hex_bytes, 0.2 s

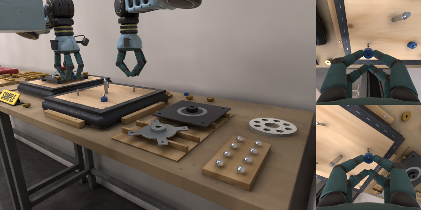R -98 129 810, 0 100 0, 99 0 -12, 15, tips 19 -15 130, 19 16 131, -19 6 128, -19 -7 127. L -309 129 785, 0 100 -1, 80 0 -60, 16, tips 19 16 130, 19 -16 130, -19 -6 128, -19 6 127. Base. Camera 255, -1 30 95, 100 3 0

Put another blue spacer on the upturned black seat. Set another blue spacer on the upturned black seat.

8018198D47F1815800FEB8007F18088007EA7E880080080080080080080D8148D1800800800FE6800800800800800800800800800800800800800800800
